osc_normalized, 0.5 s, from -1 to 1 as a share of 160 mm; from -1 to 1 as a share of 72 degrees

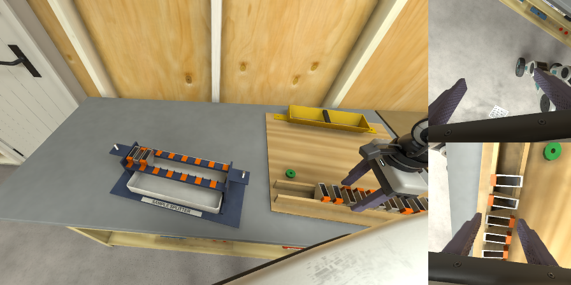R 233 -461 77, 0 0 -100, 90 -44 0, 68. L 180 449 235, 0 0 -100, 29 -96 0, 128. Base. Head -17 48. Camera 145 -23 540, 63 -20 -75, -30 -96 0

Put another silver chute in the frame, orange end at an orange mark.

[-0.001, 0.000, -0.008, 0.000, 0.000, 0.000, 0.57, 0.000, 0.000, 0.000, 0.000, 0.000, 0.000, -1.00, 0.000, 0.000, 0.000, 0.000, 0.000]
